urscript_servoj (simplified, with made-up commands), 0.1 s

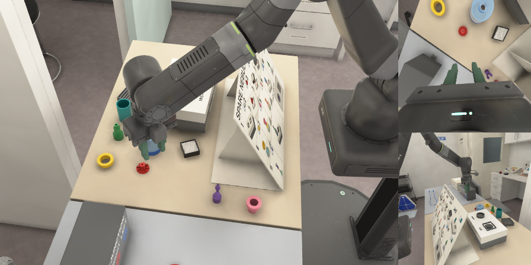R joints -22 51 70 0 59 74, 628 156 963, 0 0 -100, -79 -61 0, 34. Torso joints 524. Base. Camera 511 755 1737, 1 -65 -76, -100 -3 1
servoj([-0.3784, 0.8832, 1.2274, 0.0017, 1.0314, 1.2944])
rq_move(176)
set_torso([0.524])
set_base([0.000, 0.000, 0.0000])

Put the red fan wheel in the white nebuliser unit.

servoj([-0.3222, 0.9833, 1.1900, 0.0019, 0.9699, 1.4213])
